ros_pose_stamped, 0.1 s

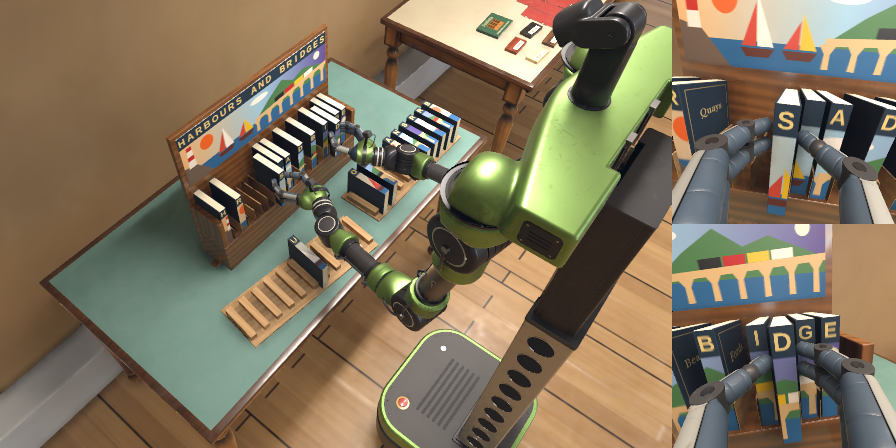R 710 -182 229, 99 -9 6, -9 -100 0, 25, tips 0 -21 145, 12 21 147, -12 21 146. L 710 78 230, 100 8 -1, 8 -100 0, 26, tips 0 22 146, 12 -21 147, -12 -21 147. Base. Camera -97 823 1480, 37 -46 -80, -78 -63 0
right_pose: {position: {x: 0.7097, y: -0.1824, z: 0.2293}, orientation: {x: 0.684, y: -0.032, z: 0.729, w: 0.031}}
right_gripper: {position: 0.0254}
right_thumb: {thumb_x: 0.0000, thumb_y: -0.0213, thumb_z: 0.1448}
right_index: {index_x: 0.0115, index_y: 0.0212, index_z: 0.1468}
right_middle: {middle_x: -0.0115, middle_y: 0.0212, middle_z: 0.1459}
left_pose: {position: {x: 0.7100, y: 0.0777, z: 0.2301}, orientation: {x: -0.710, y: -0.031, z: -0.703, w: 0.027}}
left_gripper: {position: 0.0259}
left_thumb: {thumb_x: 0.0000, thumb_y: 0.0222, thumb_z: 0.1459}
left_index: {index_x: 0.0115, index_y: -0.0208, index_z: 0.1474}
left_middle: {middle_x: -0.0115, middle_y: -0.0208, middle_z: 0.1467}
base: {forward: 0.0000, left: 0.0000, turn_left: 0.000}

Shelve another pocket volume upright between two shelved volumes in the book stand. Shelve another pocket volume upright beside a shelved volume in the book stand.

right_pose: {position: {x: 0.6890, y: -0.1928, z: 0.2129}, orientation: {x: 0.701, y: -0.045, z: 0.710, w: 0.043}}
right_gripper: {position: 0.0287}
right_thumb: {thumb_x: 0.0000, thumb_y: -0.0233, thumb_z: 0.1448}
right_index: {index_x: 0.0115, index_y: 0.0232, index_z: 0.1468}
right_middle: {middle_x: -0.0115, middle_y: 0.0226, middle_z: 0.1459}
left_pose: {position: {x: 0.6877, y: 0.0861, z: 0.2133}, orientation: {x: -0.710, y: -0.046, z: -0.702, w: 0.043}}
left_gripper: {position: 0.0310}
left_thumb: {thumb_x: 0.0000, thumb_y: 0.0243, thumb_z: 0.1458}
left_index: {index_x: 0.0115, index_y: -0.0230, index_z: 0.1473}
left_middle: {middle_x: -0.0115, middle_y: -0.0230, middle_z: 0.1467}
base: {forward: 0.0001, left: -0.0001, turn_left: 0.000}
